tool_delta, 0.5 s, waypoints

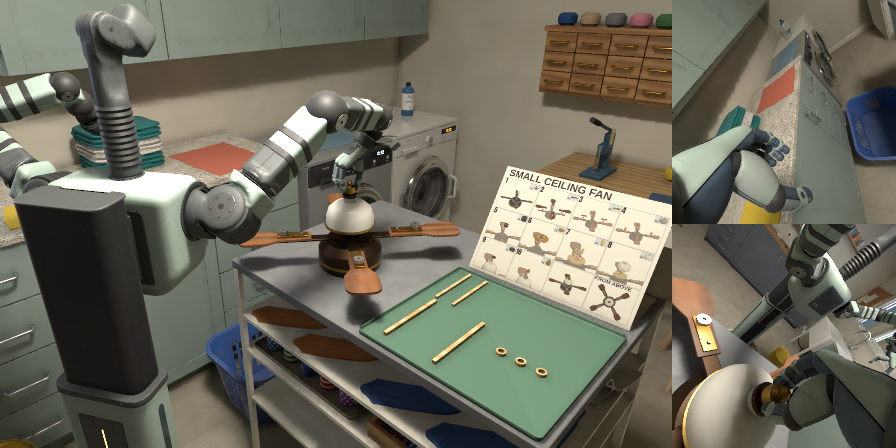R 29 478 1272, -1 100 1, -89 0 -46, 19, tips 13 20 104, 18 52 105, 4 52 105, -10 48 102. L -646 430 1412, 0 100 0, -10 0 -99, 48, tips 13 -9 104, 17 -70 106, 4 -70 105, -10 -71 103. Base. Camera 712, -1 42 91, 100 1 0

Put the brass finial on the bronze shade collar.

R499501503501501606485t500510498i500498500m500495498r500501500 L499500500500501499501t500500500i501500499m500499501r500500500 B500500500
